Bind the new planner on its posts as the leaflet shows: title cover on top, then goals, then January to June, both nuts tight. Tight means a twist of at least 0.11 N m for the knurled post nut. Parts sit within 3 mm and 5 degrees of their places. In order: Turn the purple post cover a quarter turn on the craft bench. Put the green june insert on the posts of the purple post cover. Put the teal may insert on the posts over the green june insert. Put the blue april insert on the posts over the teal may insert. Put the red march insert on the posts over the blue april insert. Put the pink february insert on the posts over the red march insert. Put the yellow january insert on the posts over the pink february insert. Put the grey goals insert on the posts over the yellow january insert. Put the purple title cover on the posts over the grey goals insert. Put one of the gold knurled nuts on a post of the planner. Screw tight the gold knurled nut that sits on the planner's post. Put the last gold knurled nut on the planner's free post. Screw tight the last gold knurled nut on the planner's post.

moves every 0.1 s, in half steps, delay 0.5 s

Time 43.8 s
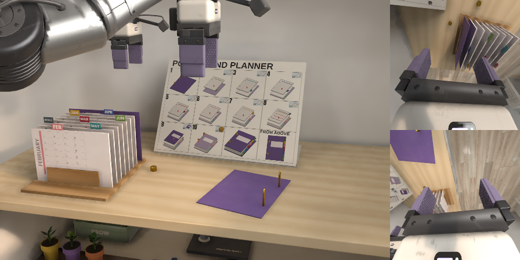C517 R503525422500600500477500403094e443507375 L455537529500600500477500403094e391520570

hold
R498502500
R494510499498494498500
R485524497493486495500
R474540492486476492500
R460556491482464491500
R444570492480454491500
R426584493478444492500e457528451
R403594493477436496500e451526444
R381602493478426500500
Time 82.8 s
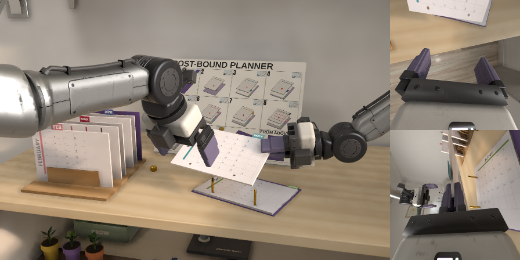C517 R539577467402511515516592536004e638511448 L498565430530585544582500443094e432517348

R506520499494502501500
R500512500498500500500
R500508500
R500506500
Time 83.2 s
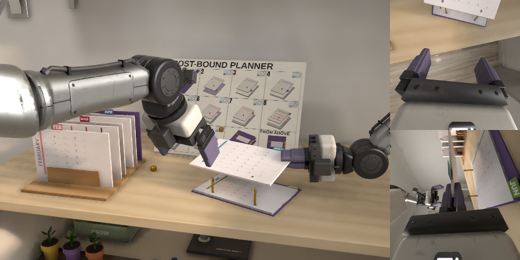C517 R550583467402506519508599514004e638511448 L498565430530585544582500443094e432517348

hold
hold
hold
hold
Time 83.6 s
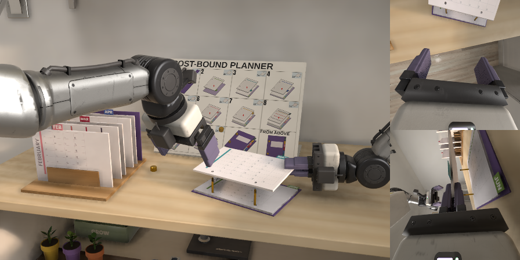C517 R551587466402505520507599510004e636513448 L498565430530585544582500443094e432517348

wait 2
R500504500
R500508500
R498510500
R498508500
R500506500
R502504502
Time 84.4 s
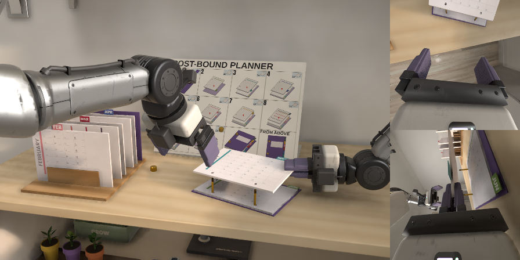C517 R551587466402505520507599510004e635514448 L498565430530585544582500443094e432517348

R503502504
R501502504
R500504502
R502506498
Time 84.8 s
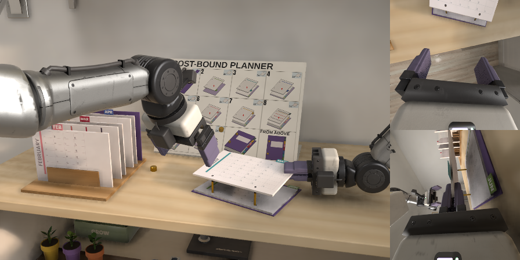C517 R551589466402505520507599510004e634515448 L498565430530585544582500443094e432517348

R502504498502500498500
R500502498503500493500
R498504498506500489500
R496508499506502487500
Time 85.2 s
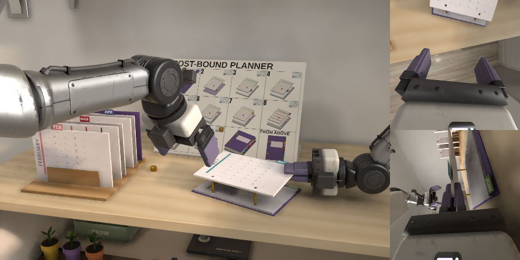C517 R551590467402505520507599510004e634515448 L498565430530585544582500443094e432517348

hold
R498502500501500496500
hold
R500500500500500500500
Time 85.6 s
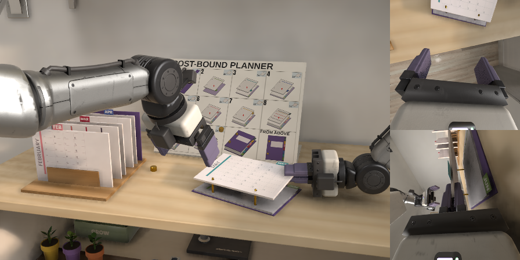C517 R551591466402508520510599511004e634515448 L498565430530585544582500443094e432517348

R500500500500500500514
R500500500500500500509
hold
hold
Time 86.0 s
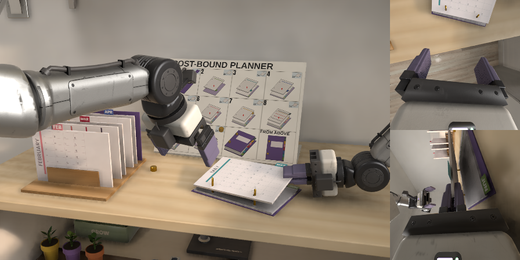C517 R551592466403513520516598513004e635515447 L498565430530585544582500443094e432517348

hold
hold
R500500500500500500517
R500502500495502497500
R500504500491502494500
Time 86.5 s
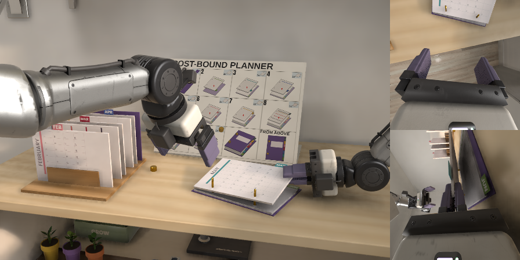C517 R551592466403513520516598513010e635514447 L498565430530585544582500443094e432517348

R500506500483504487500
R500510500478504481500
R500510500476504478500
R500510500476504480500
R504510497476504482500
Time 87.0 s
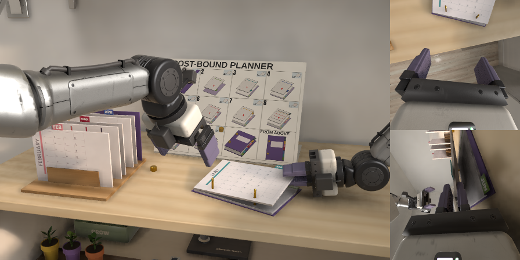C517 R551592466403515521518598511013e635514447 L498565430530585544582500443094e432517348

R512510490481504483500
R529504479488502490500
R541496470497500494500
R536468475509496496500
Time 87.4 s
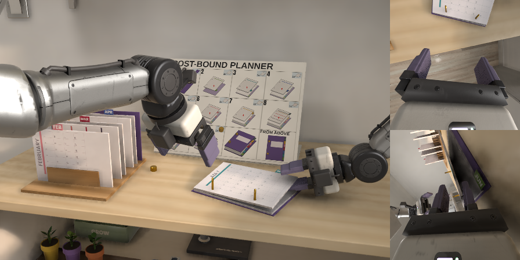C517 R550594466407530520530595496030e637512448 L498565430530585544582500443094e432517348

R518438487522492496500
R489426506530488495500
R461430521535484494483
R431444537537484493500
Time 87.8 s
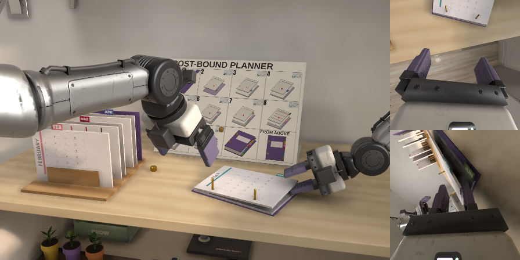C517 R554595463410541518538591484030e639509449 L498565430530585544582500443094e432517348

R416458543537484493500
R409468549535484494500
R409470549535484492500
R407470549537484491500
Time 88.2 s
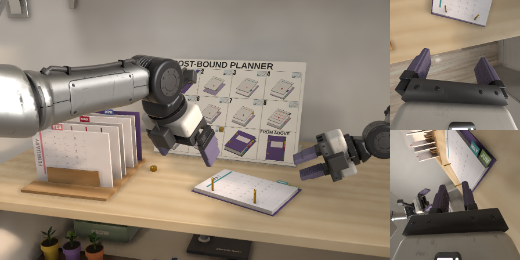C517 R556584462411541519542591501030e646500446 L498565430530585544582500443094e432517348

R407470547537484493500
R407470549535486494500
R409468551535486492500
R409468549535484492500
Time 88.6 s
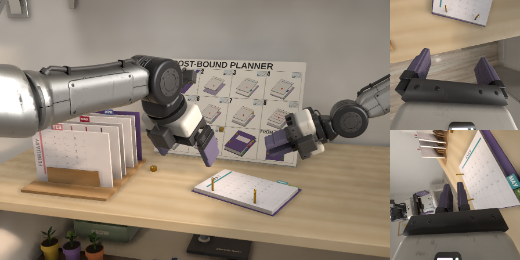C517 R539575471411541519545584529013e643504447 L498565430530585544582500443094e432517348

R409468549537484491500
R407470549535484492500
R407470549535484492500
R409470549535484494500
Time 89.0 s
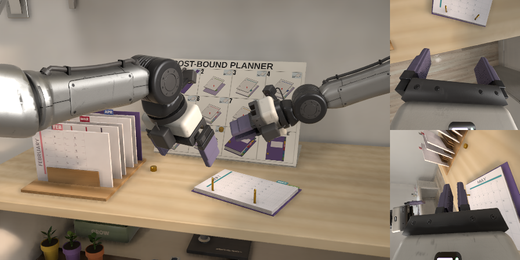C517 R520569481411541520545571554013e634514453 L498565430530585544582500443094e432517348

R411472548535484494500
R413484546535486492500
R414496544535486492500e418508567
R418512539533486492500
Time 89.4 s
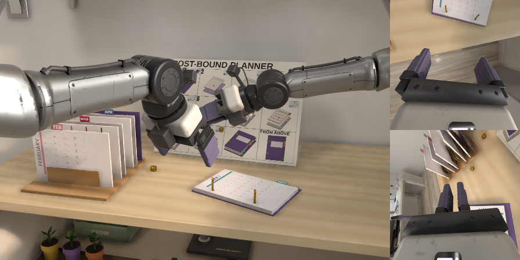C517 R501563491412542521542551575013e622522466 L498565430530585544582500443094e432517348

R425524538531486492500
R437534532527488493500
R447534524524490496500
R462528517516492497500
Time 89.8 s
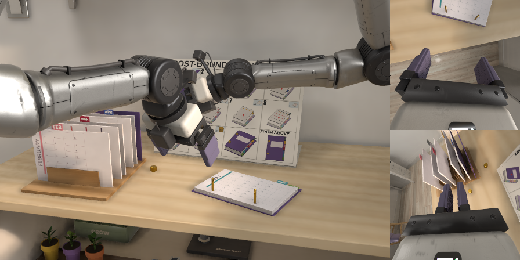C517 R483558501412541522535528589013e606527481 L498565431530585544582500443094e432516348

R477518510510496498500
R491508506
hold
hold
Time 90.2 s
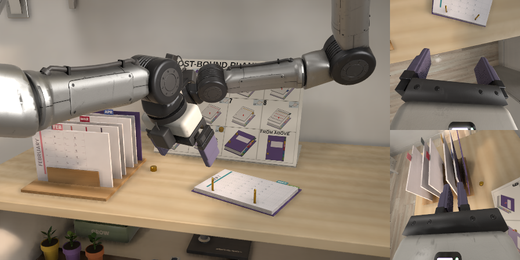C517 R468564509411541522527507596013e591528491 L498565430530585544582500443094e432516348

R500500500
hold
hold
hold
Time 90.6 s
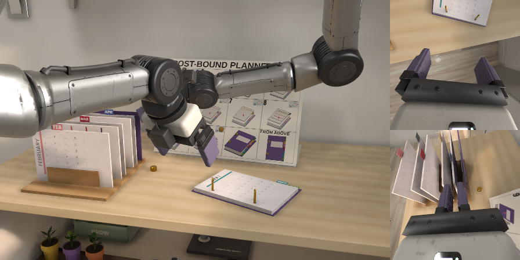C517 R464567511411540522525500597013e584529492 L498565430530585544582500443094e432517348

R489512504
R477524506
R461532509
R457532510
R461524511
R473514507
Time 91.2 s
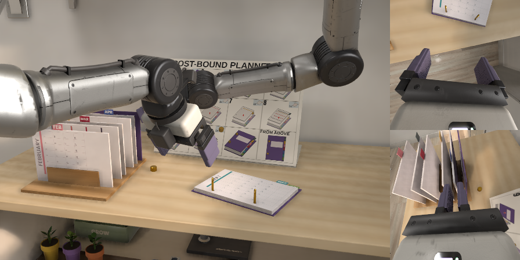C517 R464567511411540522525500597013e584529492 L498565430530585544582500443094e432516348

hold
R498502500
hold
R500500502500498500487
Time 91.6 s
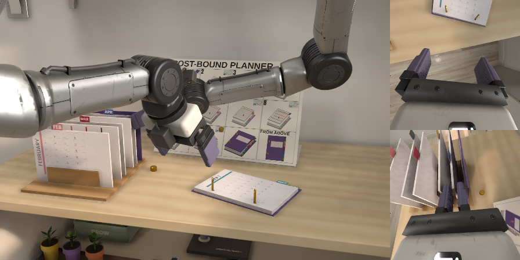C517 R457573512411540522525500597013e576531491 L498565430530585544582500443094e432517348

hold
hold
hold
hold
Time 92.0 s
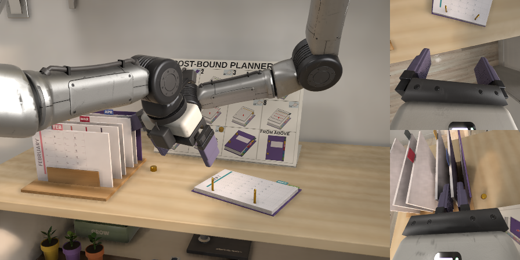C517 R454574513411540522525500597013e572532491 L498565430530585544582500443094e432516348

hold
R500500500
hold
hold
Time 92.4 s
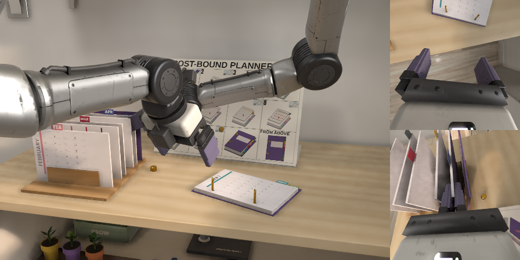C517 R454574513411540521524501597005e572531492 L498565430530585544582500443094e432516348

R506484499
R516468497
R532448494
R547440488500502500500
R571450479502504500500
R592468471500506500500
R607482463496508503500
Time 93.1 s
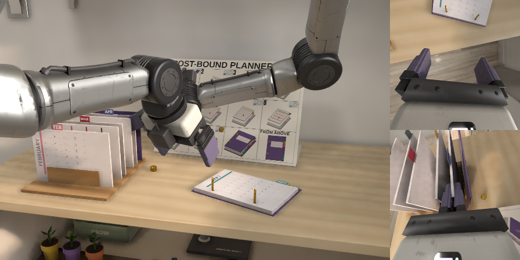C517 R454574513411541522524501597004e573531492 L498565430530585544582500443094e432517348

R608488458493510505500
R606490455485512509500e605490427
R605492453480514512500e601486419
R603494453476516512500e596480410
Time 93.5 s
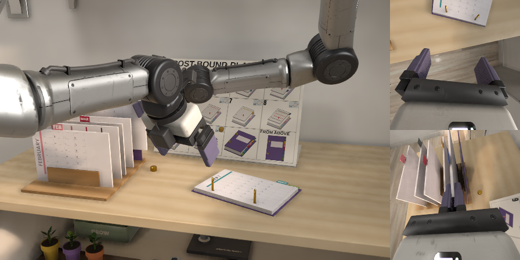C517 R463563511412541523525500597004e584528493 L498565431530585544582500443094e432516348

R599500452472516515500e587476405
R584510457469512518500e571474418
R569520463467508518500
R558524470467506518500
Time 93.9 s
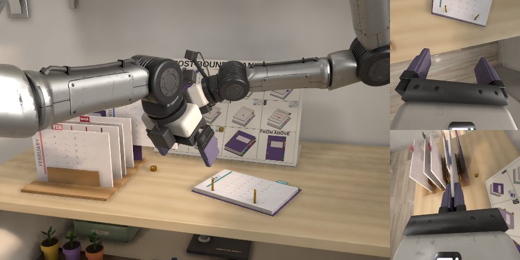C517 R485560502412540527532506595004e606527481 L498565430530585544582500443094e432516348

R554526470465506518500
R553528468465506520500
R554528470465506520500
R554528470465506518500
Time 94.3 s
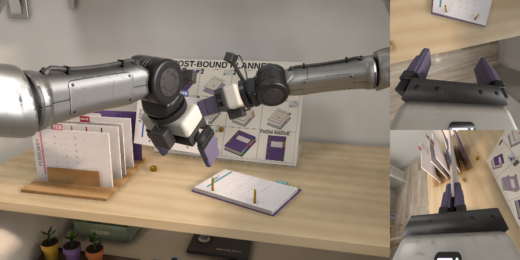C517 R505560492411537528539528588004e624522463 L498565430530585544582500443094e432517348

R554526470465506518500
R553526468465504520500
R551528469465504520500
R552528473467506518500
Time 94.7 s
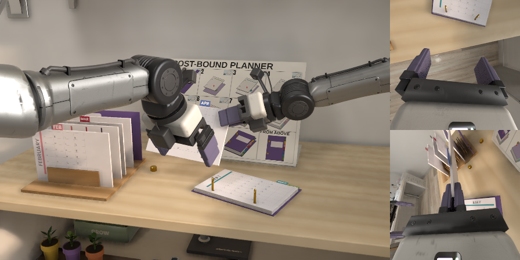C517 R517565486408531524537553576004e631517454 L498565430530585544582500443094e432517348

R554526470465506518500
R554526470465504520500
R554526470465504520500
R552526473467504518500
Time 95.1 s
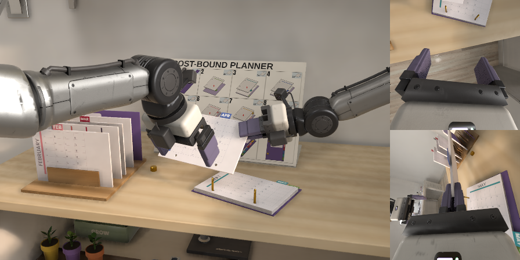C517 R528570479405523520531575558004e636513449 L498565430530585544582500443094e432517348

R550526471467506518500
R541530477474504515500
R529534483480502512500
R515530491489502506500
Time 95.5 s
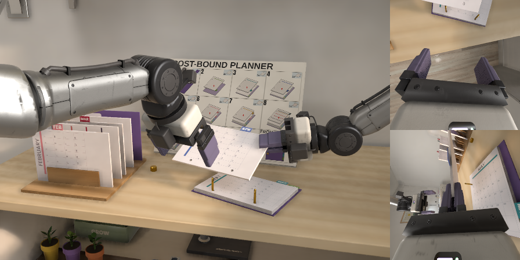C517 R539576473403515519521591537004e638510448 L498565430530585544582500443094e432517348

R506520497
R500512500
R500508502
R500506500
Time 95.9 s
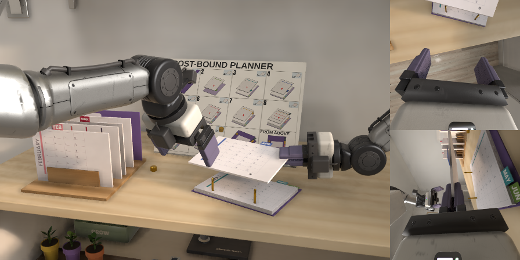C517 R549582468402507520510598515004e638510447 L498565430530585544582500443094e432517348

hold
R500500500
hold
R500500502500500502500
